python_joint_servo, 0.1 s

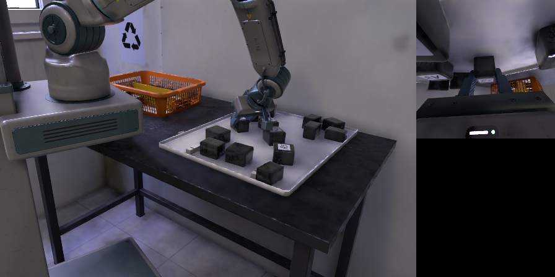R joints 57 58 29 106 25 41 -134, 498 -117 37, 16 69 -71, -97 23 0, 38. Torso joints 521. Base. Camera -158 -853 379, 54 75 -38, 82 -58 3
arm.servo_j([0.990, 1.012, 0.513, 1.857, 0.431, 0.722, -2.343])
arm.gripper.move(0.038)
torso.move(0.521)
base.move(0.000, 0.000, 0.000)

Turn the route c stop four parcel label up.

arm.servo_j([0.858, 0.904, 0.431, 1.925, 0.390, 0.591, -2.234])
arm.gripper.move(0.048)
